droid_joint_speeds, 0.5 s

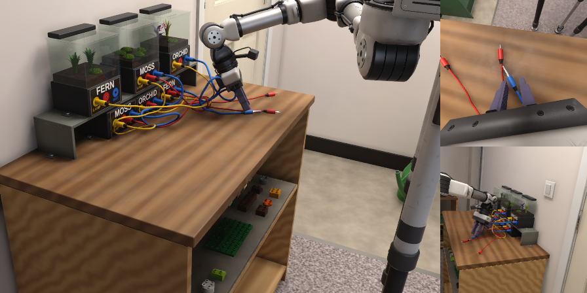R joints 67 99 -105 106 101 -101 -169, 614 -184 33, -43 -20 -88, -42 91 -1, 24. Torso joints 600. Camera 165 1032 525, 35 -83 -44, -91 -42 5

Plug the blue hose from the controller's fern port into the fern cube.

[0.02, -0.04, -0.03, -0.02, -0.06, 0.03, -0.02, 0.69, 0.000]
